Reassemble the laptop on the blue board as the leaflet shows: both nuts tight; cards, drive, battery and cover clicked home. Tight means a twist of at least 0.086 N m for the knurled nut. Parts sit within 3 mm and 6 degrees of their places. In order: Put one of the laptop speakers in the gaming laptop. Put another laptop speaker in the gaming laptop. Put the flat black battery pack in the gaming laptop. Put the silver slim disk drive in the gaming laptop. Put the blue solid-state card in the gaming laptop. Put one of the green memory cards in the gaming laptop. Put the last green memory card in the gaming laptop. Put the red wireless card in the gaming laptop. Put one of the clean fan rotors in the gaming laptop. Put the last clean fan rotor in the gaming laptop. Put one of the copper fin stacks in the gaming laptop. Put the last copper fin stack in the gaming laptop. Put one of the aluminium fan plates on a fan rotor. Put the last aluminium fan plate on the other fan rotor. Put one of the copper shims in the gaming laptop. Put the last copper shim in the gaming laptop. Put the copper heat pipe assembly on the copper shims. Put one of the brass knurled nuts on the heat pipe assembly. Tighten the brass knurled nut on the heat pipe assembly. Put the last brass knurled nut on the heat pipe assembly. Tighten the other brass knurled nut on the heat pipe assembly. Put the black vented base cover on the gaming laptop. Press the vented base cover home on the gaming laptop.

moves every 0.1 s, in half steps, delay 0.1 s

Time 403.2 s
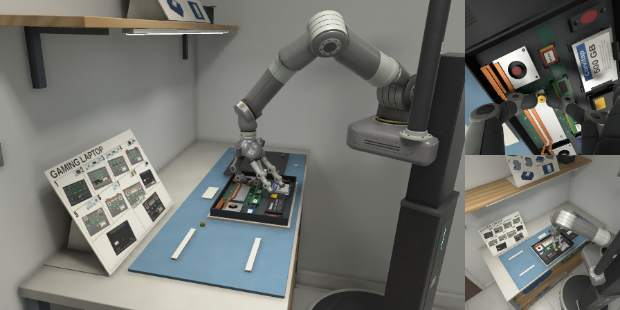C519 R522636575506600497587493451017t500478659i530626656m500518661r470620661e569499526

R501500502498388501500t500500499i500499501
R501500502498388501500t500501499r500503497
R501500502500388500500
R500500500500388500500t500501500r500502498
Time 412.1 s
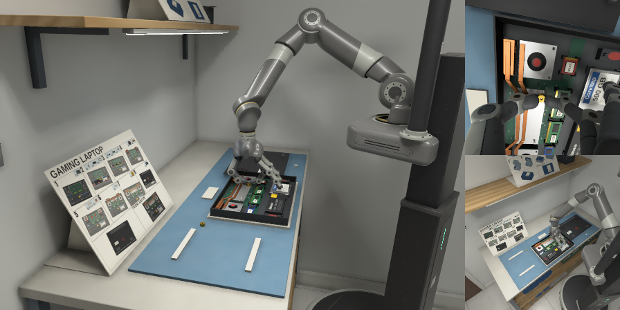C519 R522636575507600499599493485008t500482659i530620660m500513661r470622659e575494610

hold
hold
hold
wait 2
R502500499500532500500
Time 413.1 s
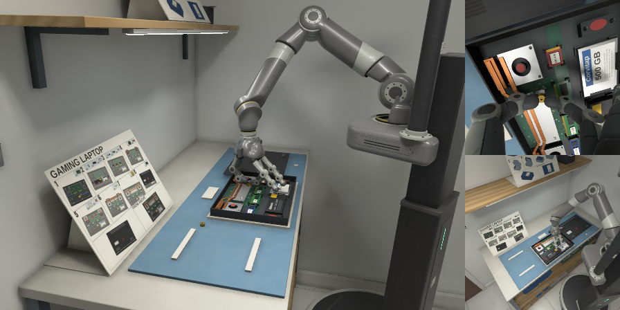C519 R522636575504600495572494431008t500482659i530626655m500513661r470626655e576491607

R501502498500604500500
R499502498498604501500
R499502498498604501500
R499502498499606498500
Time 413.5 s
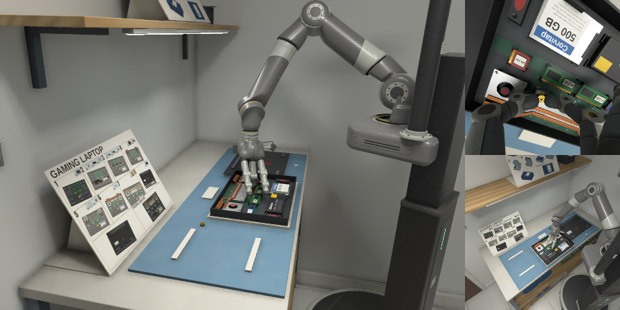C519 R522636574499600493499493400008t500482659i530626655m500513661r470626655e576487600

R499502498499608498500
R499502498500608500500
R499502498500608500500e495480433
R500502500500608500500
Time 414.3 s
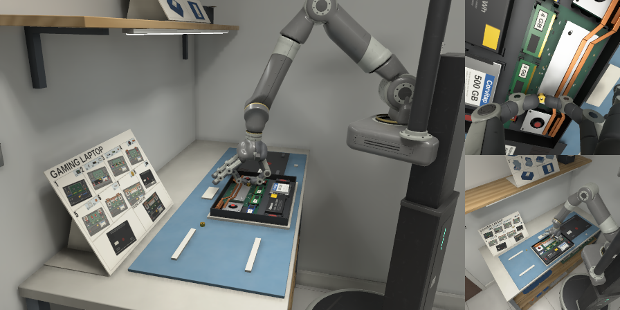C519 R521636575493600501401493512008t500482659i530626655m500513661r470626655e573480573

R500500500500608500500
R501502502500610500500
R502502501501610502500
R502502501502610501500
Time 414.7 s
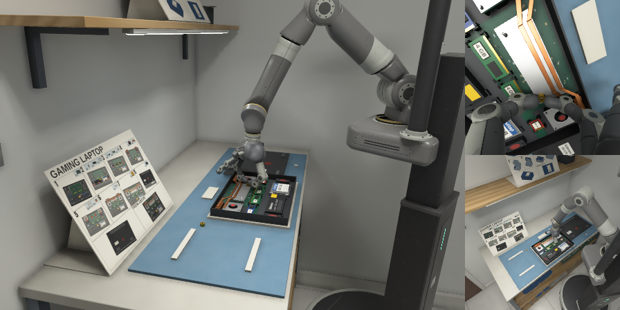C519 R521636575496600505443493582008t500482659i530626655m500513661r470626655e572482559

R502502501502610499500
R502502501500610500500
R502502501500610500500
R502502499500608500500
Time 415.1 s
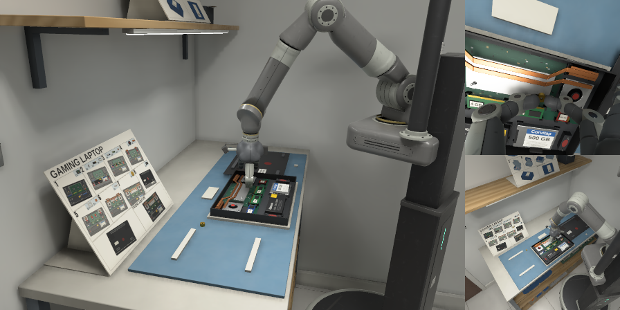C519 R522636575502600506524493597007t500483659i530626655m500513661r470626655e571486546

R500502500502610499500
R502502499502610499500
R502502501500610500500
R502502501500612500500
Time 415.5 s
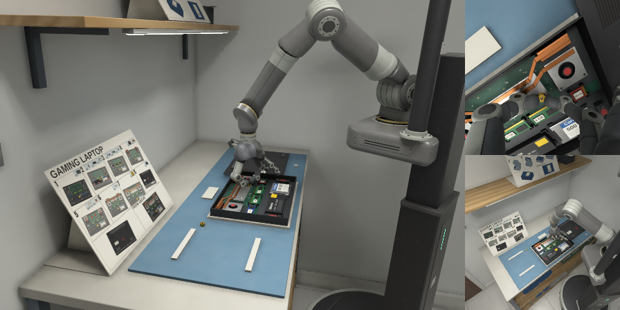C519 R522636575506600503588493547008t500482659i530626655m500513661r470626655e570491536

R502502501502612499500
R502502501502612499500
R502502501500610500500
R502502501500596500500
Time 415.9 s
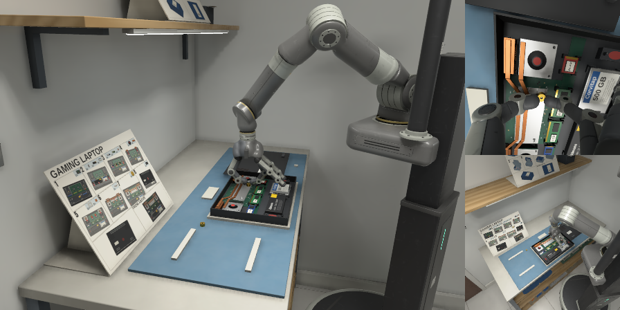C519 R522636575506600498594494466007t500482659i530626655m500513661r470626655e570498528

R502502499499578498500
R502502499499550498500
hold
R504504501500504500500
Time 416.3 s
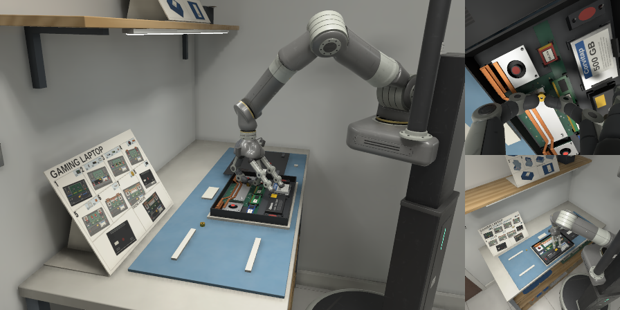C519 R522636574505600496574494433008t500482659i530626655m500513661r470626655e570501525

hold
hold
R502502501499512498500
R502502501499526498500
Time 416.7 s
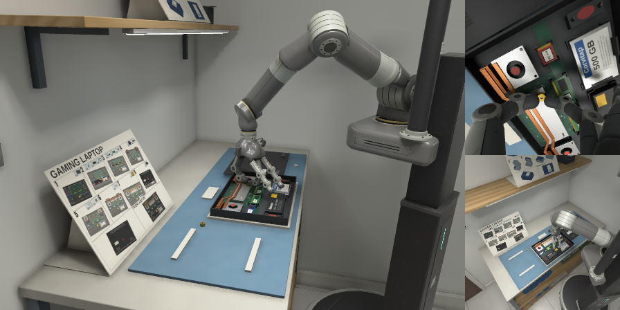C519 R522636574504600495571494430008t500482659i530626655m500513661r470626655e570501524

R502504499500530500500
R502502499500526500500
R502502499499516498500
hold
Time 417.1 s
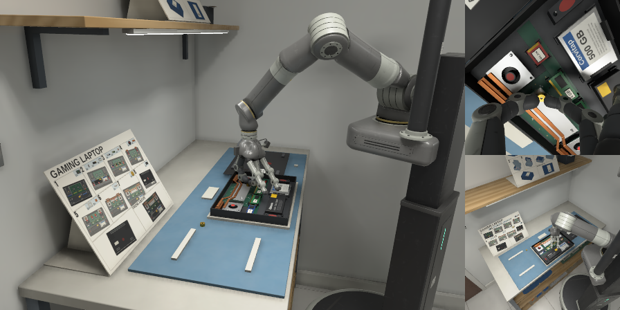C519 R522636574504600495557494418007t500482659i530626655m500512661r470626655e570502522

hold
Rt500517490m500474481
Rt500506497m500490495
Rt500499500m500501500
Rt500498500m500502500
Rt500496500m500504500
Rt500495500m500505500
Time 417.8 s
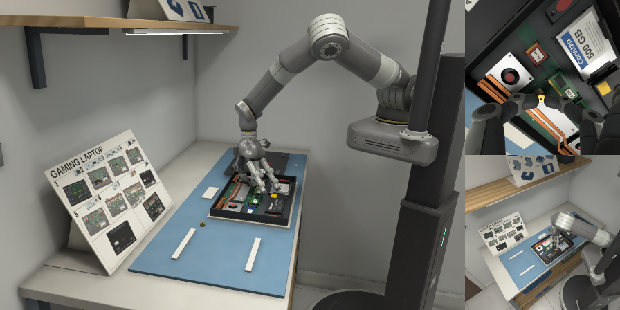C519 R522636574504600495556493418010t500481659i530626655m500514661r470626655e570503522

Rt500491500i500499501m500509500r500499501
Rt500495499m500507499
Rt500498499
Rt500501499r500499501
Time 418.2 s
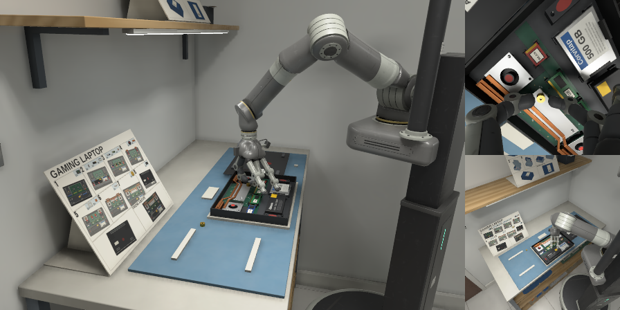C519 R522636574504600495556493418024t500475658i530625656m500522660r470626656e570503523

R500498500
R500486500
R500474500
R501474502
R502480499e509496489
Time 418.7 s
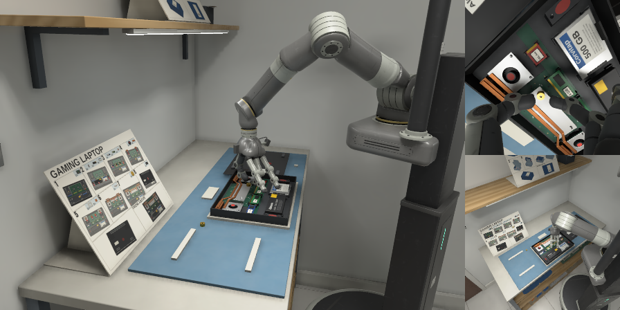C519 R522632574504600495556493418023t500476658i530625656m500522660r470625657e571500522

R500488500e507508481
R500494500e504510484
R500496500e502504491
Re501500496
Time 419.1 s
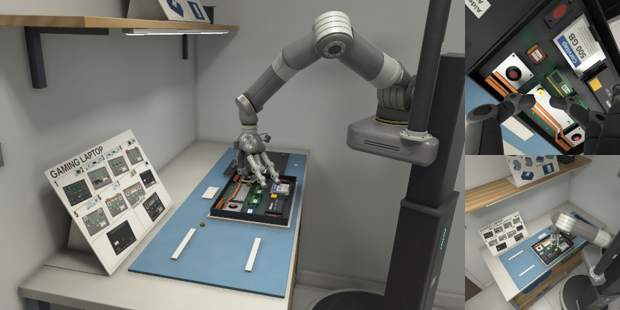C519 R522630574504600495556493418023t500476658i530625656m500522660r470625657e572501520

hold
hold
hold
R495500491500482500500
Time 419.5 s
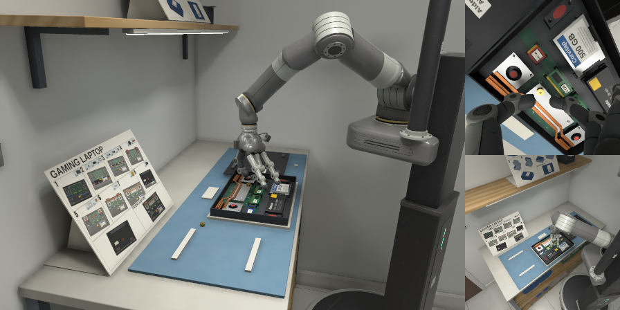C519 R522630574504600495556493418023t500476658i530625656m500522660r470625657e572501519

R488500481500460500500
R481500470501442502500
R476500461501428502500
R475500455500420500500
